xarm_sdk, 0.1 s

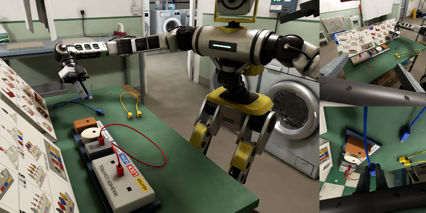R 507 -351 116, -3 69 -72, -88 -36 -31, 13. L 210 257 425, 68 -67 -31, -74 -61 -30, 110. Base. Camera 918 472 461, -64 -64 -41, -70 71 -1
right.set_servo_cartesian([506.9, -351.2, 116.4, -156.8, 38.3, -52.8])
right.set_gripper_position(99)
left.set_servo_cartesian([210.4, 257.0, 425.1, -136.3, -64.5, -91.3])
left.set_gripper_position(850)
base.move(0.0, 0.0, 0.0)

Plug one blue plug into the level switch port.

right.set_servo_cartesian([521.5, -334.3, 140.2, -140.4, 33.9, -37.0])
right.set_gripper_position(0)
left.set_servo_cartesian([210.3, 257.0, 425.2, -136.3, -64.5, -91.3])
base.move(-0.2, 0.0, 0.0)
